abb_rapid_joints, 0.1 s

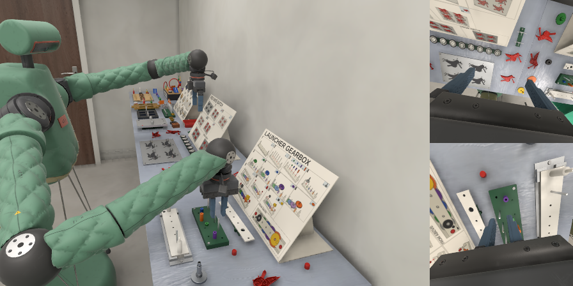R joints 37 70 -28 107 -103 105 -65, 678 -564 85, -1 0 -100, -100 -3 1, 24. L joints 100 26 -82 100 101 -101 76, 730 -23 299, 0 0 -100, 0 -100 0, 110. Torso joints 575. Base. Camera 453 -1259 613, 27 89 -37, 96 -28 3
T_ROB_R: MoveAbsJ [37.3,69.9,-28.3,107.2,-102.7,104.6,-65.4], vmax, fine, tool0;
T_ROB_R: g_MoveTo 24.3;
T_ROB_L: MoveAbsJ [99.8,26.0,-81.8,100.3,100.7,-100.5,76.0], vmax, fine, tool0;
T_ROB_L: g_MoveTo 110.0;
Set_torso [575.3];
Set_base [0.0,0.0,0.0];

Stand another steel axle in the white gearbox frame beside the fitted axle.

T_ROB_R: MoveAbsJ [37.8,69.8,-29.2,106.9,-103.0,104.0,-65.5], vmax, fine, tool0;
T_ROB_L: MoveAbsJ [99.8,26.0,-81.7,100.3,100.7,-100.5,76.0], vmax, fine, tool0;
Set_base [0.1,0.0,0.0];
